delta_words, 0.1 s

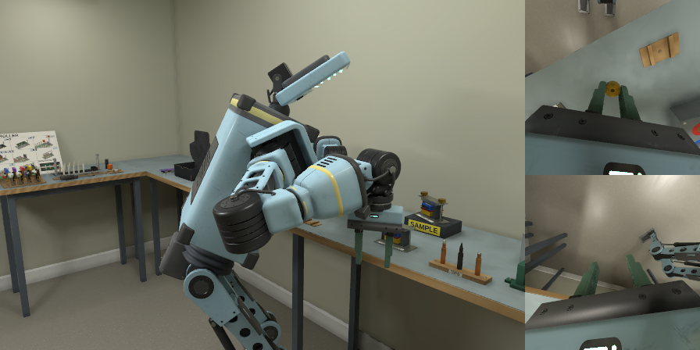R 239 371 864, 0 100 0, -94 0 34, 49. L 268 455 1543, 0 100 0, -1 0 100, 24. Base. Camera 541, 0 20 98, 100 1 0

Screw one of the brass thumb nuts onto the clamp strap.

R right 0 L right 3 up 40 near 1 ccw 18 close 24 B500500500
